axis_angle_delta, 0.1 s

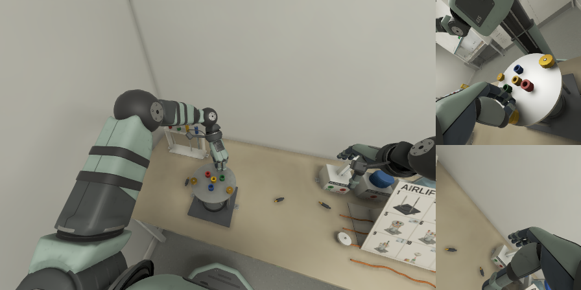R 454 -249 361, 1 0 -100, 100 0 1, 81, tips 13 -10 103, 18 89 104, 3 90 105, -11 90 102. L 486 125 193, -1 0 -100, 71 71 -1, 0, tips 20 -45 95, 20 -56 106, 5 -54 104, -8 -34 52. Base. Camera 127 20 718, 66 19 -73, 28 -96 0

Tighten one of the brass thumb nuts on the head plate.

right position: 0.1 0.0 0.0; rotation: -0.83 0.55 -0.02 0.1
left position: 0.6 0.1 0.1; rotation: 0.00 -0.63 0.78 0.8; gripper: 4.7; thumb: -0.9 4.2 0.9; index: 0.1 -0.8 0.1; middle: 0.0 -0.9 0.1; ring: 0.0 0.0 0.4
base: 0.0 0.0 0.0
